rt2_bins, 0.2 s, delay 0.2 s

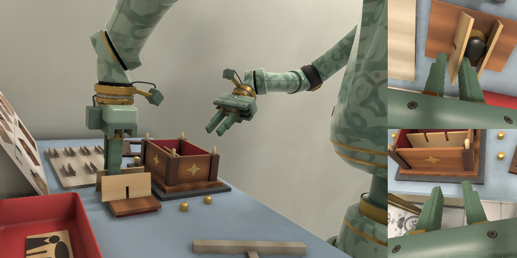R 416 69 99, 20 76 -62, 97 -25 0, 26. L 464 385 52, 0 -1 -100, -87 50 -1, 17. Base. Camera 100 756 231, 48 -86 -18, -86 -50 9

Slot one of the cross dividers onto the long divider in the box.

0 128 128 128 128 128 128 195 128 128 128 129 127 128 254 128 128 128
